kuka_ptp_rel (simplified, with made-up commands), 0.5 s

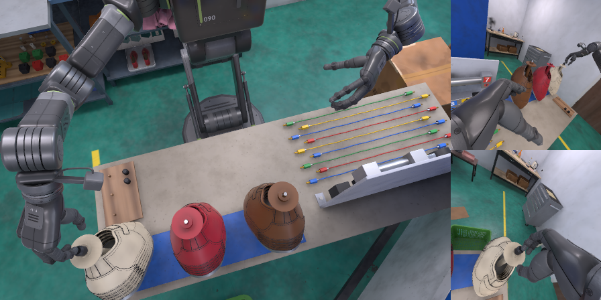R joints 81 44 -40 66 38 -91 33, 616 -452 415, 7 -1 -100, 86 -50 6, 31, tips 15 24 125, 23 70 124, 7 69 126, -10 40 66, -21 39 60. L joints 32 80 -26 116 130 -45 17, 388 219 379, -19 -83 -53, -96 26 -7, 96, tips 16 12 123, 21 -102 125, 3 -106 126, -13 -107 122, -27 -102 104. Torso joints 340. Base. Camera 745 -155 993, -37 8 -92, 26 97 -2

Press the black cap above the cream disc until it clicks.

R: PTP_REL {A1 4.51, A2 -1.19, A3 0.06, A4 -2.00, A5 -0.43, A6 -2.96, A7 -1.83}
R: GRIP(30.2)
L: PTP_REL {A1 -0.80, A2 0.85, A3 0.43, A4 0.35, A5 1.09, A6 0.50, A7 -0.88}
